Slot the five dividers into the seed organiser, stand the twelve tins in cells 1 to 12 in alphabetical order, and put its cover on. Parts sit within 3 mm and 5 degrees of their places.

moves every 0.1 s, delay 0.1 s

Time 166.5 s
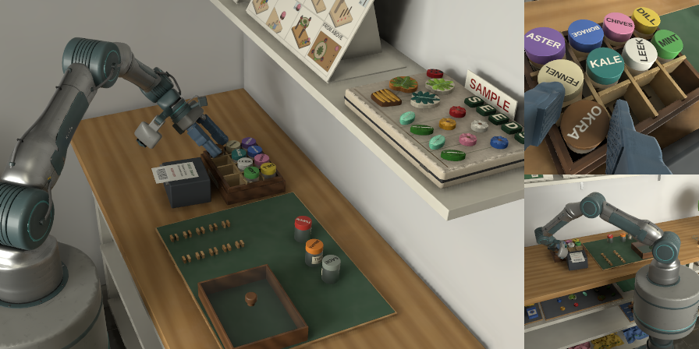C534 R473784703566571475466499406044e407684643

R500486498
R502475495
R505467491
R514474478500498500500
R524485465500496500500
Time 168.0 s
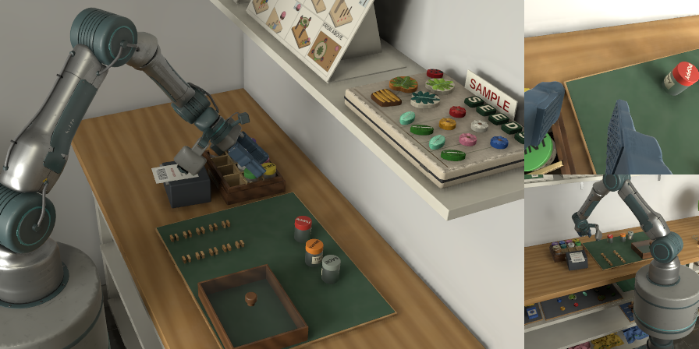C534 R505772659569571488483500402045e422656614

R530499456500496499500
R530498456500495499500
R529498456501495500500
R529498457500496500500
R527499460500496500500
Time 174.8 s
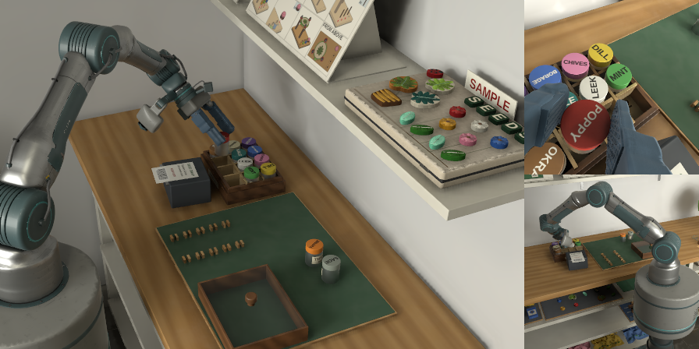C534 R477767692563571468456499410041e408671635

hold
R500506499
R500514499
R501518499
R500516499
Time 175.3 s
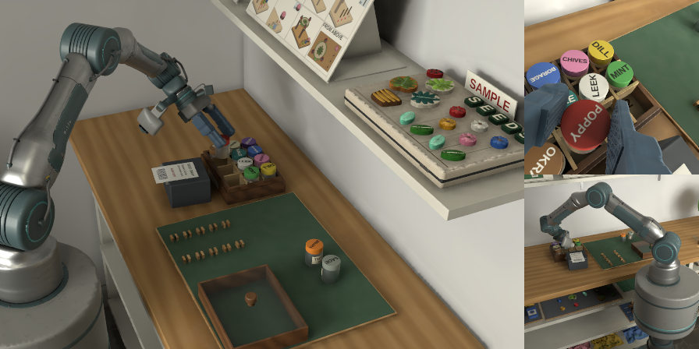C534 R477771691563571468456499410041e409673636

R500518499
R500520499
R500520499
R499516499
R499508499
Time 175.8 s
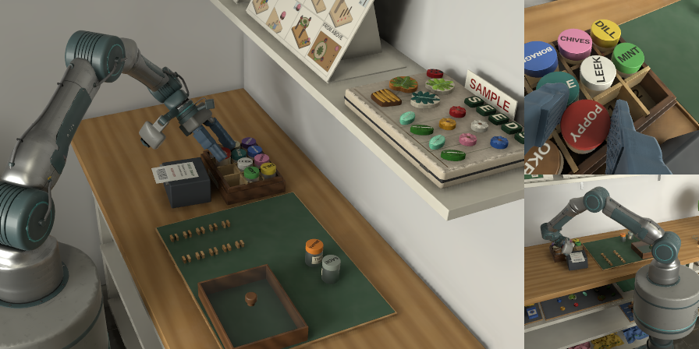C534 R478781691563571468455499410041e410679639

hold
hold
hold
R501500499499500501510
R501500499499500501504
hold
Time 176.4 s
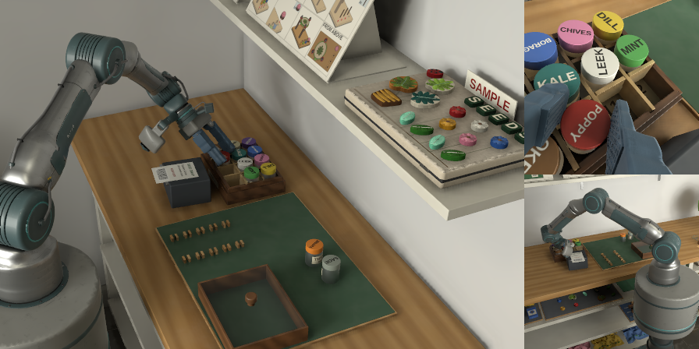C534 R477783692563571468456499410041e410680640

R501500498500501500500
hold
hold
R501497498
R501491497
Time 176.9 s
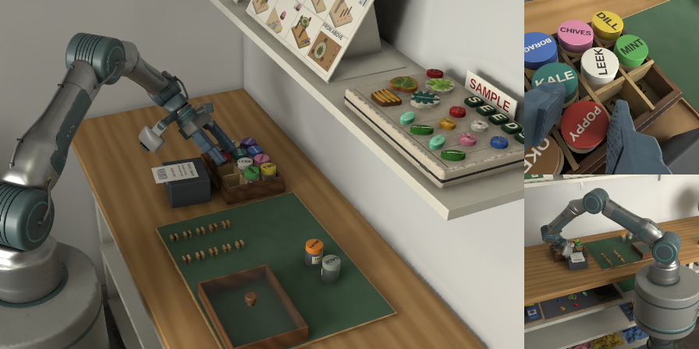C534 R477783692563571468455500410044e410680640

R502481496
R503469493
R509469482500499500500
R518480467500498500500
R526492457500498500500
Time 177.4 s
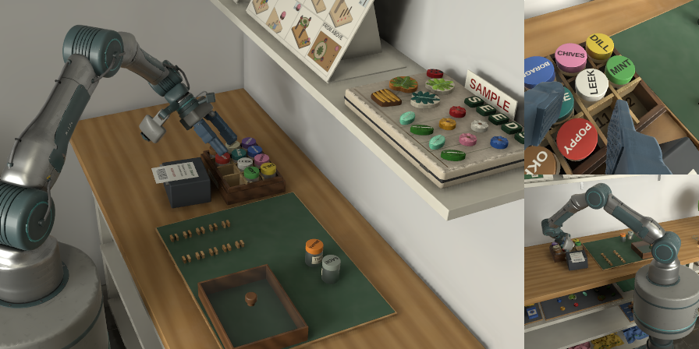C534 R479773689563571468456499410045e410672635

R529497453500498500500
R529498453500498500500
R529498452500498500500
R528499452500498500500
R528499452500498500500
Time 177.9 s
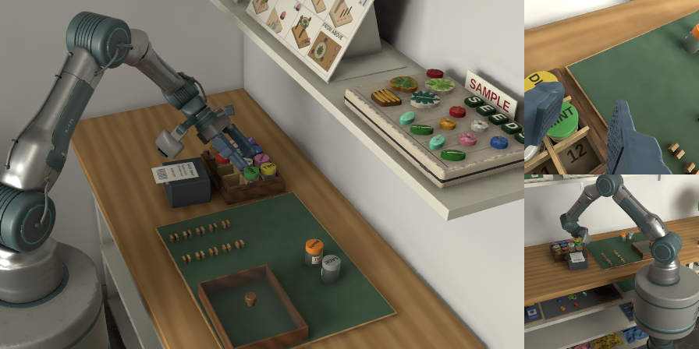C534 R494771665564571472460500408045e417660622

R528499453500498500500
R528499453500498499500
R528499453500498499500
R528498453500498500500
R528498453500498500500
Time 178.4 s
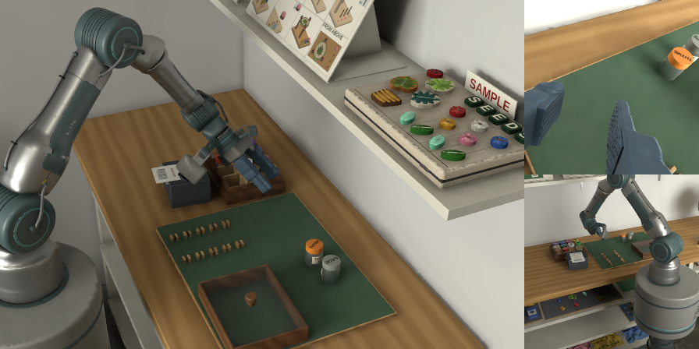C534 R510772641566571475464500407045e425654609

R527498453500498500500
R527498453500498499500
R527498453500498499500
R527499453500498500500
R528498453500498500500
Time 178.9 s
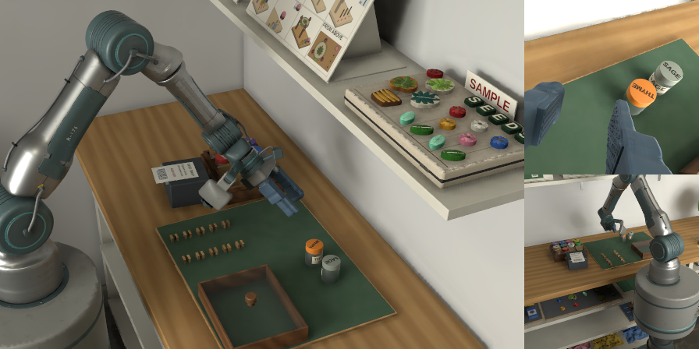C534 R525772616567571478468501405045e433651595

R528498453500497499500
R527498454
R525499455500498499500
R524499459500498500500
R519499467500498500500
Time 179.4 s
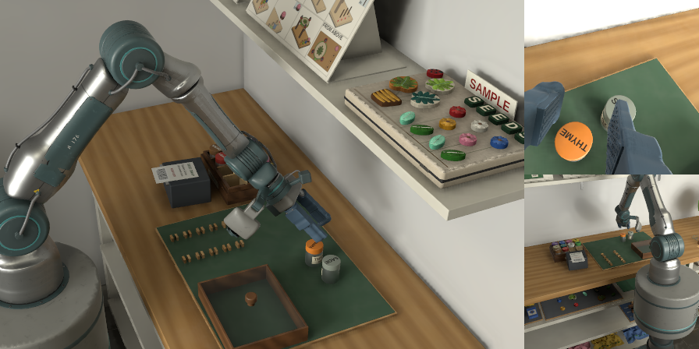C534 R540772592568571482473501404045e441651581

R512500478
R505501489
R501500496
hold
hold
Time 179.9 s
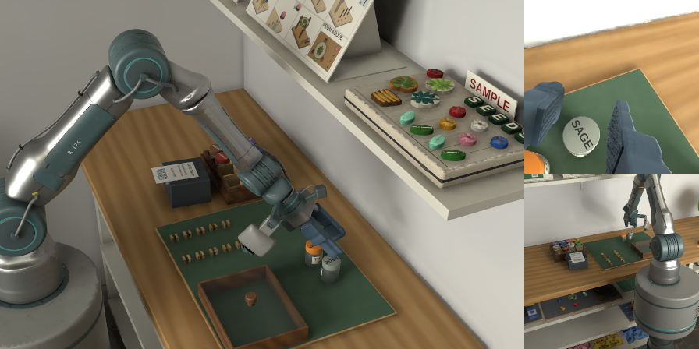C534 R547773582568572483474501403045e445652575

hold
hold
R497498501
hold
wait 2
R499509499
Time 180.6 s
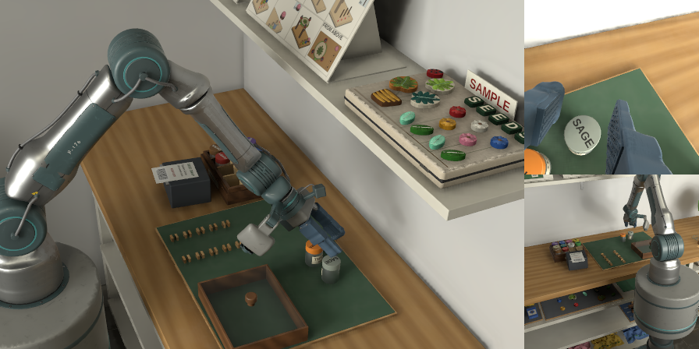C534 R546772582568571483474501403045e444652575

R500519499
R500524499
R499522500
R498517501
R499513502
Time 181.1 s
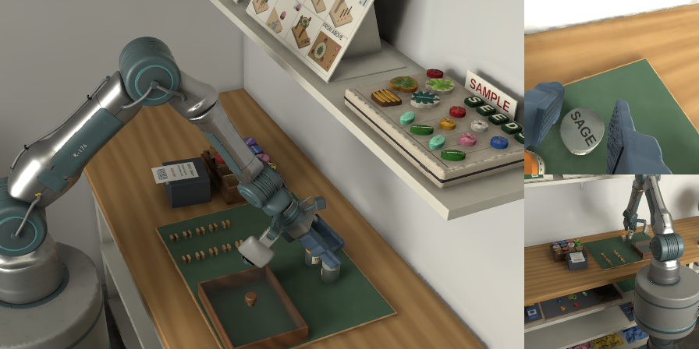C534 R547782582568571483474501403045e450657577

hold
R499501500
hold
R499498499500500499492
hold
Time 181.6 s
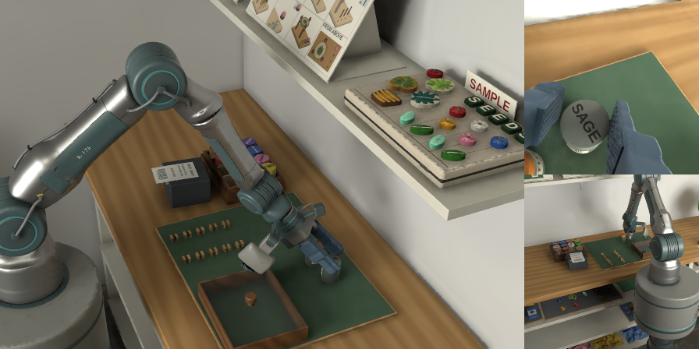C534 R547786583568571483474501403045e452660578

R498499499500500500500
hold
hold
R499499500500500500495
hold
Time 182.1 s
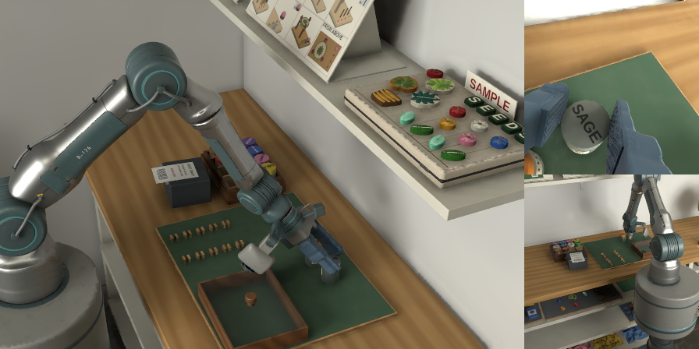C534 R547785582568571483474501403041e452659577

hold
R499492500
R499483499
R498469499
R497461501
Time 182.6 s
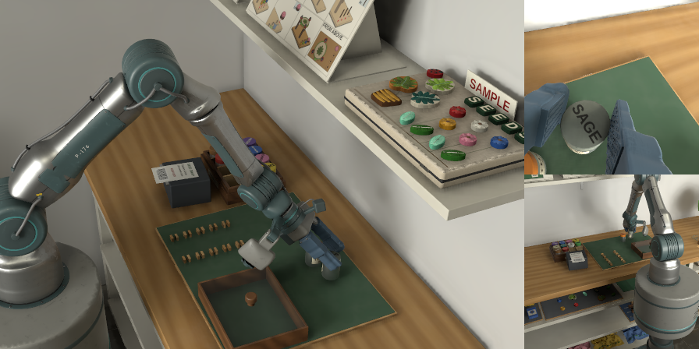C534 R547781582568571483474501403041e450658577

R491460510
R485466520500501500500
R477480534
R471492544500501500500
R468498548499501500500
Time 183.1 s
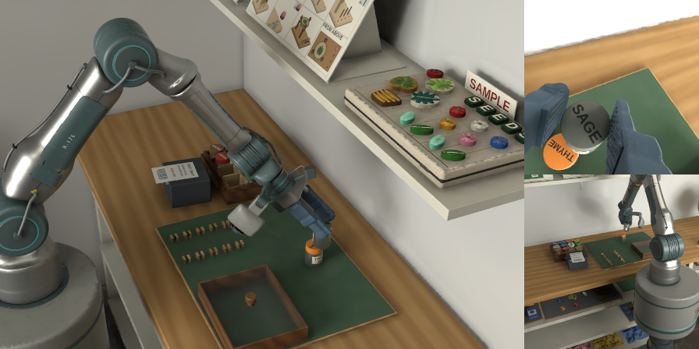C534 R540766593568571482473501404041e438648579

R467499548500502500500
R467499548
R468499548500501500500
R468499548
R468499548500501501500
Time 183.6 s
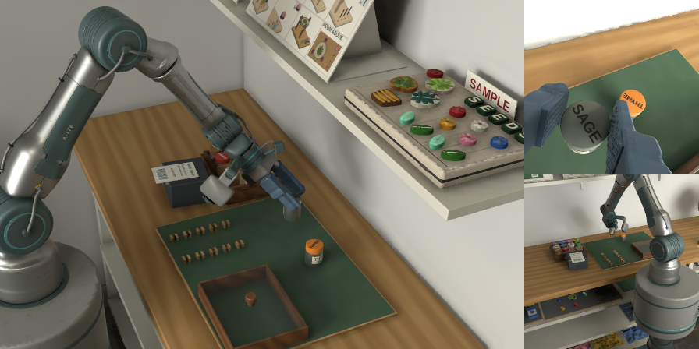C534 R523766619568571479470500404041e430647592

R468499548
R468498548500501500500
R468498548500501500500
R468498548500501500500
R468499548500501500500
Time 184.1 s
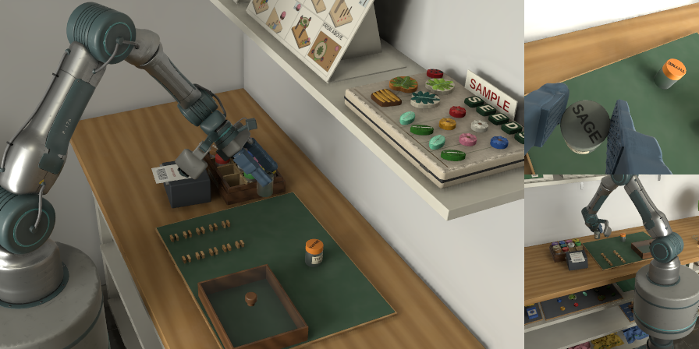C534 R506766644567571477468500405041e422650606

R468499548500501500500
R468499548500501500500
R468498548500501500500
R470499545500501500500
R473501539501501500500
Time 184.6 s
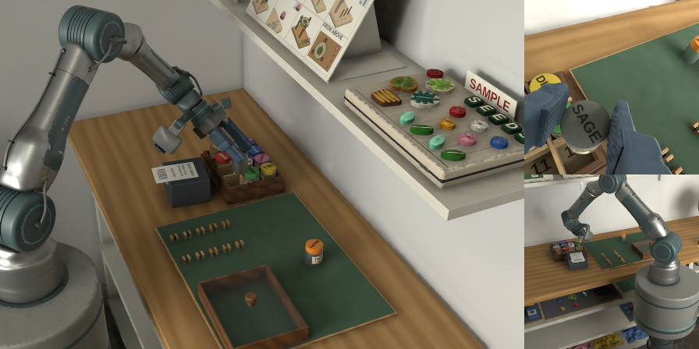C534 R489766670566571475466499406041e414657620

R481503527501501500500
R489504516
R496503506
R499500501
hold
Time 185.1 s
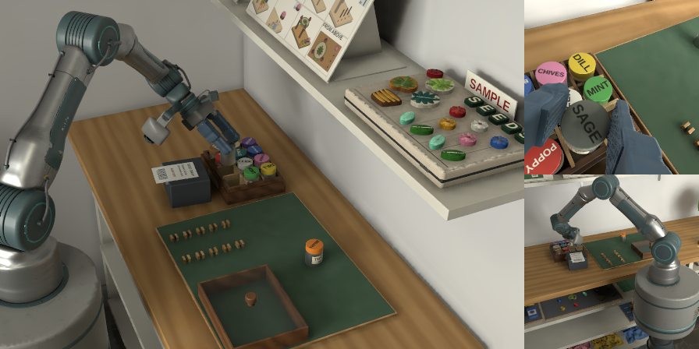C534 R482768681566571474464499407041e410663628

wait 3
R501499498
hold
hold
R500498499
hold
hold
R500505499
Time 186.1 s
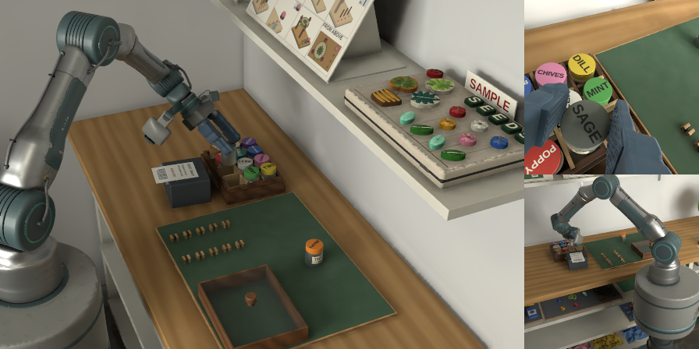C534 R483768680566571474465499406041e410662627

R500512499
R500516499
R500517499
R500519499
R500521499
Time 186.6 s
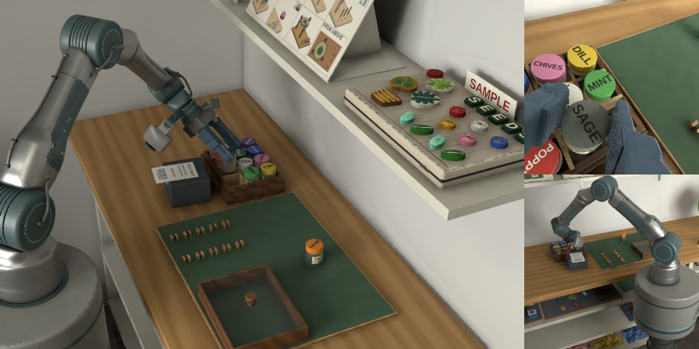C534 R483774680566571474464499407041e411666630

R500520499
R499516499
R499509499
hold
R500500499
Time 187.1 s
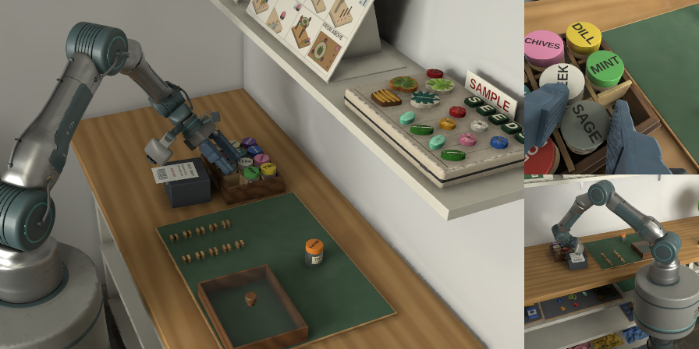C534 R483783680566571475465499406041e413671633

hold
R500500499499500500510
R500499499499500500504
hold
hold
R500500498
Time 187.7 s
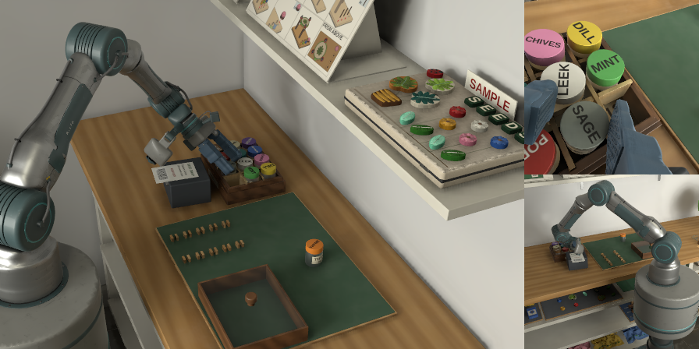C534 R483783681566570474465499406046e413671633

R500500498500500501500
R500499498
R500493497
R500485496
R503474492
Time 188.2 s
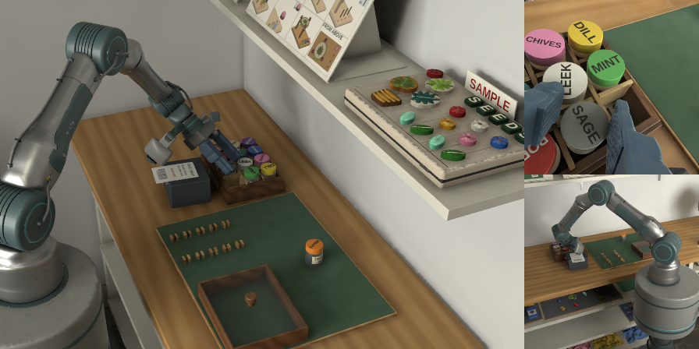C534 R483783680566571475465499406045e413670633

R508469486500499500500
R518477472500498500500
R526490459501498500500
R531498452500497500500
R531499451500497499500
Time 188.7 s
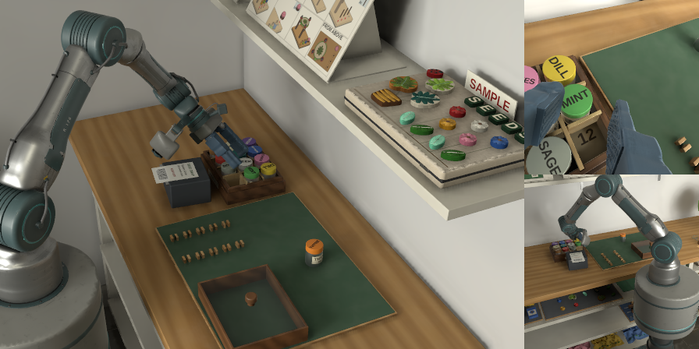C534 R490772670566571476467499406045e415660623

R530499452500497499500
R530498452501497500500
R530498452500497500500
R530498451500498500500
R530499452500498499500
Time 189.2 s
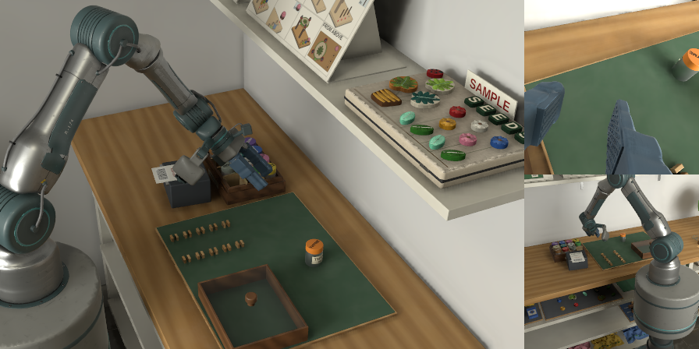C534 R507772644568571481473500404045e423653609

R530499452500497499500
R530499452500497500500
R530498452500497500500
R530498452500497499500
R528499453500497499500
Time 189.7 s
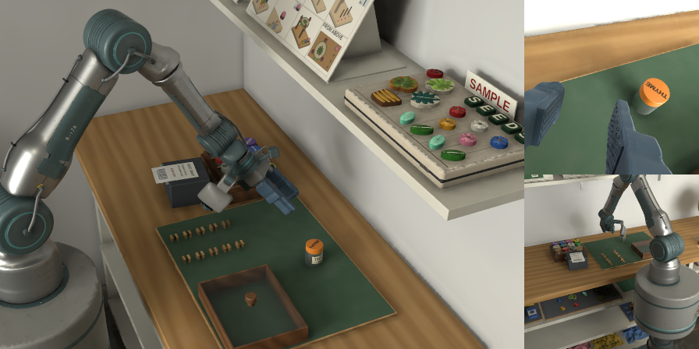C534 R523773619568572486479501402045e432650594

R527499456500498500500
R524499461500498500500
R517500471500498499500
R509501482
R503500492
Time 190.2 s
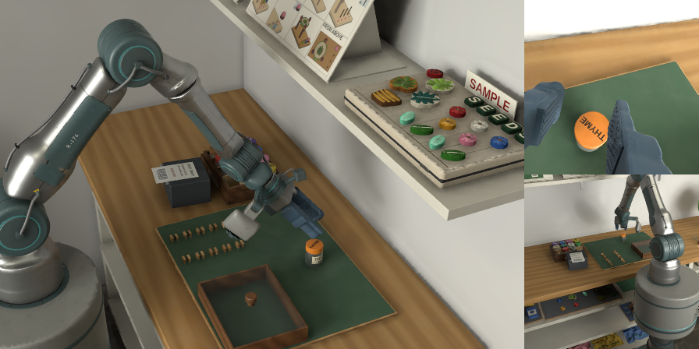C534 R537773598569572490484501401045e440650582

hold
hold
hold
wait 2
R498499501
hold
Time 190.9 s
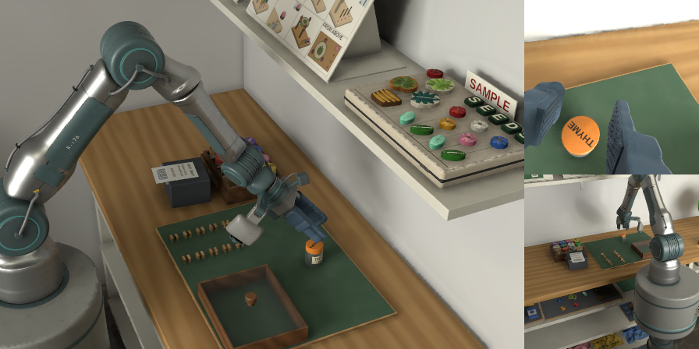C534 R538774596569571489484501401045e441650581

R498498500
R498498499
hold
R499500499
R499507499
